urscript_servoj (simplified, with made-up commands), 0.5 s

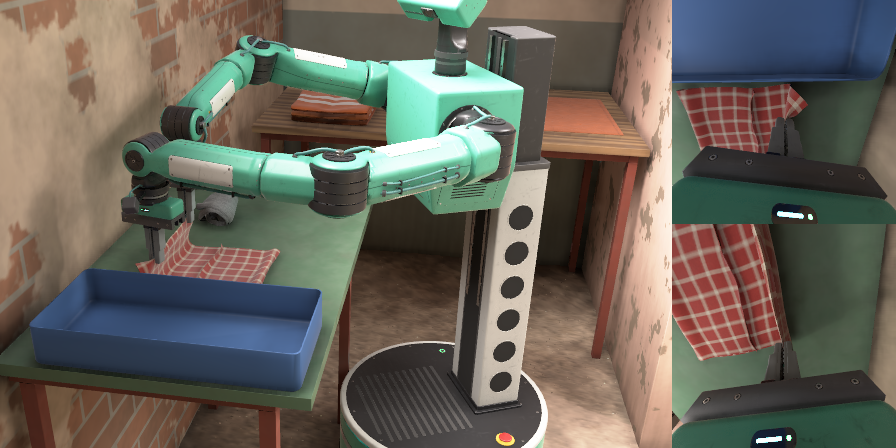R joints 105 4 -109 68 -70 79 -5, 670 47 87, 2 1 -100, 91 -42 1, 2. L joints 93 28 -91 66 -88 91 92, 744 216 81, 0 1 -100, 82 -58 0, 2. Torso joints 524. Base. Camera 756 1556 731, -25 -88 -41, -96 26 2
right: servoj([1.8267, 0.0725, -1.9028, 1.1864, -1.2265, 1.3721, -0.0953])
right: rq_move(250)
left: servoj([1.6278, 0.4948, -1.5958, 1.1452, -1.5355, 1.5913, 1.6049])
left: rq_move(250)
set_torso([0.524])
set_base([0.000, 0.000, 0.0000])

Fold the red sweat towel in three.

right: servoj([1.8907, 0.0573, -1.9015, 1.4399, -1.2150, 1.3104, 0.1496])
right: rq_move(255)
left: servoj([1.6522, 0.7421, -1.6092, 1.5395, -1.5151, 1.5935, 1.7521])
left: rq_move(255)
set_torso([0.523])
set_base([0.000, 0.000, -0.0002])
